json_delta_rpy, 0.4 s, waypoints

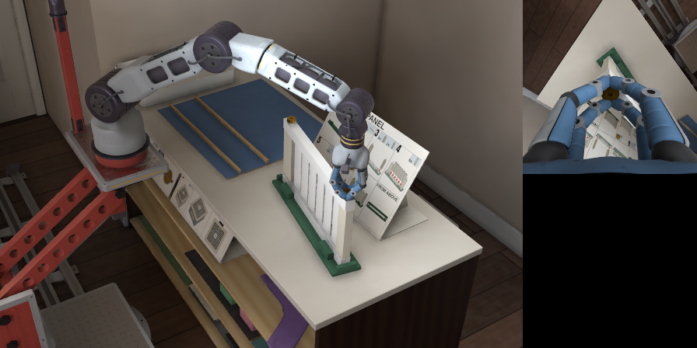R 637 -606 266, 0 0 -100, -70 71 0, 0, tips 19 -5 146, 18 6 145, -18 7 146, -18 -4 145. Base. Camera -318 -1787 1404, 41 70 -58, 86 -51 0

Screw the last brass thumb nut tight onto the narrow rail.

{"arm": {"position": {"x": 0.0, "y": 0.1, "z": 5.3}, "rotation": {"roll": 0.0, "pitch": 0.0, "yaw": 13.9}, "grip": 0.17, "thumb": {"thumb_x": -0.8, "thumb_y": -12.7, "thumb_z": 0.8}, "index": {"index_x": 0.0, "index_y": 14.0, "index_z": 2.0}, "middle": {"middle_x": 0.0, "middle_y": 11.2, "middle_z": 1.1}, "ring": {"ring_x": 0.0, "ring_y": -16.4, "ring_z": 2.1}}, "base": {"forward": -0.1, "left": 0.1, "turn_left": 0.0}}
